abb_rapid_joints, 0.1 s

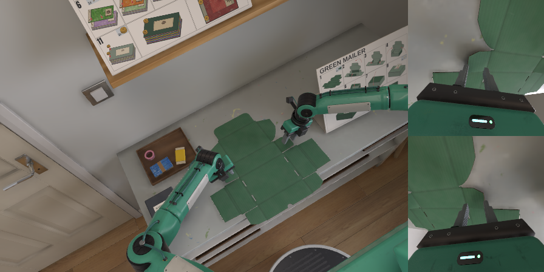R joints 68 39 -93 86 85 -60 45, 611 -170 43, -1 27 -96, 0 -96 -27, 36. L joints 70 34 -97 86 85 -59 51, 609 131 43, -1 -26 -97, 1 -97 26, 36. Torso joints 731. Base. Camera 181 282 1186, 48 -12 -87, -47 -87 -14
T_ROB_R: MoveAbsJ [67.6,38.6,-93.2,85.9,84.7,-60.2,45.4], vmax, fine, tool0;
T_ROB_R: g_MoveTo 35.9;
T_ROB_L: MoveAbsJ [70.2,34.4,-97.2,85.7,84.5,-59.0,50.9], vmax, fine, tool0;
T_ROB_L: g_MoveTo 35.9;
Set_torso [731.3];
Set_base [0.0,0.0,0.0];

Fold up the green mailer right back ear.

T_ROB_R: MoveAbsJ [63.0,41.4,-88.9,83.7,92.3,-55.3,35.2], vmax, fine, tool0;
T_ROB_L: MoveAbsJ [65.5,37.7,-93.0,84.4,90.5,-53.2,41.5], vmax, fine, tool0;
Set_base [-0.1,0.2,0.0];
